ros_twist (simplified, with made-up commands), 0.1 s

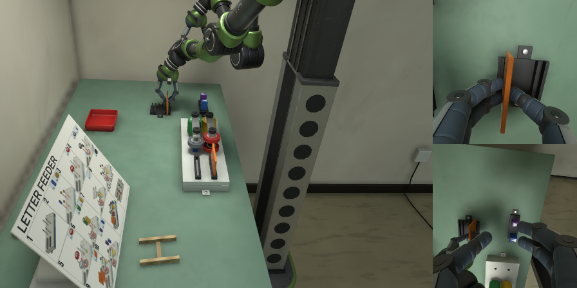R 237 -441 256, 0 0 -100, -98 -21 0, 34, tips 0 -26 145, 12 24 146, -12 25 146. L 348 -316 61, 0 0 -100, 100 2 0, 4, tips 0 12 146, 12 -9 148, -12 -9 147. Base. Camera 315 1087 773, -12 -82 -55, -99 8 9

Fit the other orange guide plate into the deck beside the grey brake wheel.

right_twist: {linear: {x: 0.001, y: -0.004, z: -0.002}, angular: {x: 0.00, y: 0.00, z: 0.00}}
right_gripper: {position: 0.034}
right_thumb: {thumb_x: 0.000, thumb_y: 0.000, thumb_z: 0.000}
right_index: {index_x: 0.000, index_y: 0.000, index_z: 0.000}
right_middle: {middle_x: 0.000, middle_y: 0.000, middle_z: 0.000}
left_twist: {linear: {x: 0.010, y: 0.085, z: 0.115}, angular: {x: 0.00, y: 0.00, z: 0.00}}
left_gripper: {position: 0.000}
left_thumb: {thumb_x: 0.000, thumb_y: -0.062, thumb_z: -0.029}
left_index: {index_x: 0.000, index_y: 0.051, index_z: -0.021}
left_middle: {middle_x: 0.000, middle_y: 0.045, middle_z: -0.018}
cmd_vel: {linear: {x: 0.000, y: 0.000}, angular: {z: 0.00}}
